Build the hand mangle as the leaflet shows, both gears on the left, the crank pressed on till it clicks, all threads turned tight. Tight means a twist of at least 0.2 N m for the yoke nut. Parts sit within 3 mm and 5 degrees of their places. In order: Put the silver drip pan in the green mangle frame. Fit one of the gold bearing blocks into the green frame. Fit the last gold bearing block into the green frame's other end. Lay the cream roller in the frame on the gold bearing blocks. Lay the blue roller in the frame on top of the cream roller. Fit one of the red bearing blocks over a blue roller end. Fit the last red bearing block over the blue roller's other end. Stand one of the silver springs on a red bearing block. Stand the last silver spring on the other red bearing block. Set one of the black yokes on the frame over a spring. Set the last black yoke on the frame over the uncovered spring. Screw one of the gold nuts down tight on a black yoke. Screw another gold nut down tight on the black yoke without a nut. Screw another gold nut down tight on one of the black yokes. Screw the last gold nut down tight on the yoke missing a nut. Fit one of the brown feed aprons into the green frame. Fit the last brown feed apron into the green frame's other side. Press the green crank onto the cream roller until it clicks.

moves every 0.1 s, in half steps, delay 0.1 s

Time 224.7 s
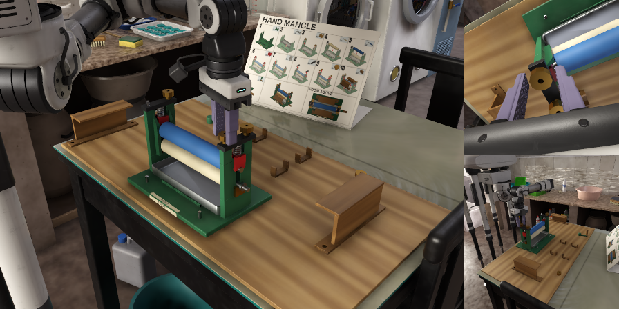C530 R499600444500600501438500578035e438548511

R500500500498378499500
R500500500500378500500
R500500500500378500500
R500500500498378499500
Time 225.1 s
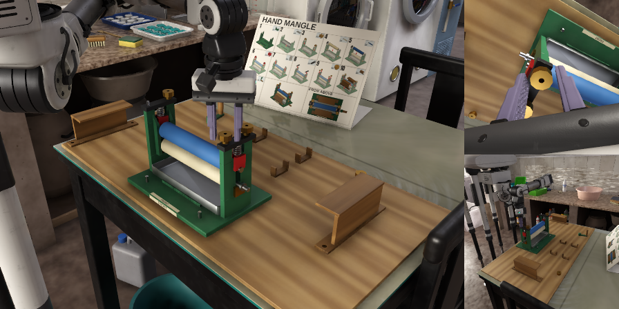C530 R499600444500600501400500501035e437539509

R499500502498378499500e492478494
R499500502498378499500e497494498
R500500500500378500500e500504503
R500500500500378500500e500500500
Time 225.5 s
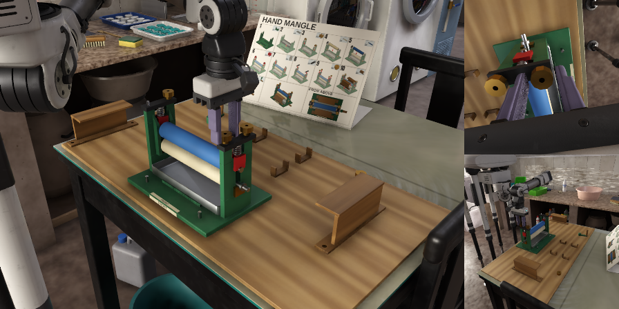C530 R499600444500600500437500423035e435533508

R501500498500378500500e504506501
R500500500500378500500e502504501
R500500500498378499500e496496499
R500500500501378498500e497496500
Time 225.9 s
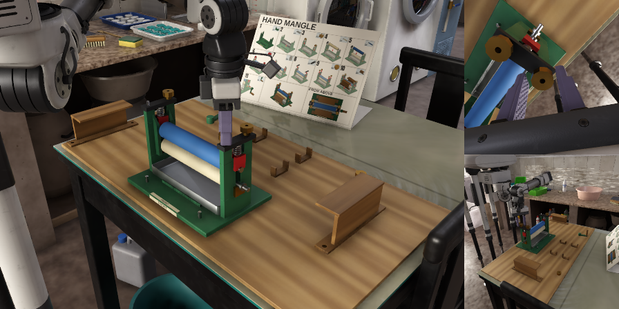C530 R499600444500600500520500402035e435534508

R500500500500378500500e498488496
R500500500500378500500e502502501
R500500500500378500500e500498500
R498500499500378500500e503508502
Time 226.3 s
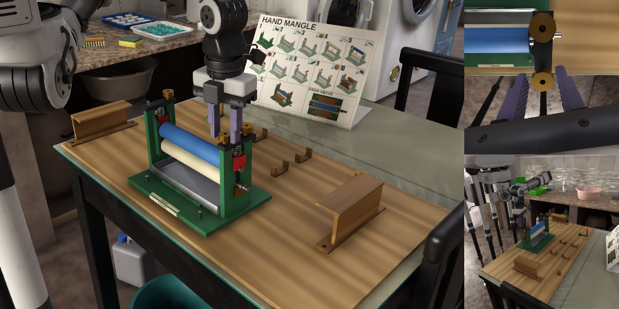C530 R499600444500600500589500454035e435533507

R500500500500388500500e500500500
R500500500500406500500
R500500500500436500500
R500498500500470500465
